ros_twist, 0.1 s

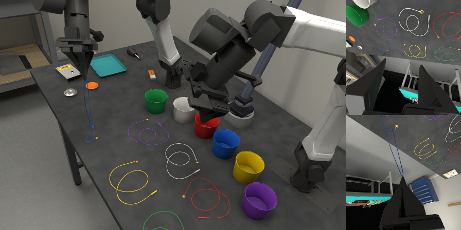R 461 -212 226, 28 45 -85, -78 62 7, 0. L 290 60 228, 27 -39 -88, 44 86 -24, 72. Camera 691 388 633, -52 -55 -65, -77 63 8

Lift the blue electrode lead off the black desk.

right_twist: {linear: {x: -0.046, y: 0.071, z: 0.230}, angular: {x: 0.47, y: -0.45, z: 0.21}}
right_gripper: {position: 0.000}
left_twist: {linear: {x: 0.019, y: -0.049, z: 0.048}, angular: {x: -0.38, y: -0.42, z: -0.45}}
left_gripper: {position: 0.069}
